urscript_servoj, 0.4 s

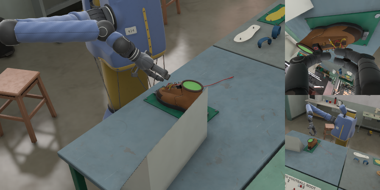R joints 132 60 -118 123 -42 20 -22, 704 -163 948, 30 62 -73, -93 0 -37, 7, tips 0 -15 158, 15 14 160, -15 14 160. Torso joints 407. Base. Camera 1942 -880 1911, -73 35 -59, 49 87 -9
servoj([2.3078, 1.0535, -2.0514, 2.1506, -0.7265, 0.3446, -0.3863])
rq_move(244)
set_thumb([0.000, -0.015, 0.158])
set_index([0.015, 0.014, 0.160])
set_middle([-0.015, 0.014, 0.160])
set_torso([0.407])
set_base([0.000, 0.000, 0.0000])

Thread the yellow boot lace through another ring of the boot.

servoj([2.2858, 1.0647, -2.0222, 2.1396, -0.7685, 0.3480, 0.2260])
set_middle([-0.015, 0.013, 0.160])
set_torso([0.405])
set_base([0.000, 0.000, -0.0006])
